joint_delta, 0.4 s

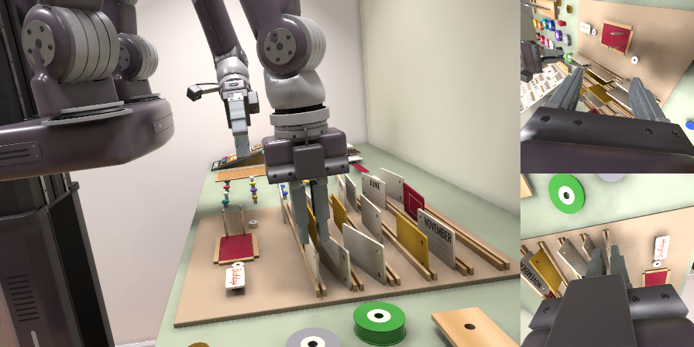R joints 30 22 39 99 1 19 61, 358 -360 95, 1 0 -100, -100 3 -1, 14. L joints -17 -3 62 107 91 43 -71, 291 -42 170, -2 -71 -70, 2 70 -71, 70. Torso joints 747. Base. Camera 275 -832 292, 5 97 -23, 99 -9 -12

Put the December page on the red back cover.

R481511508498484485534500 B500500500
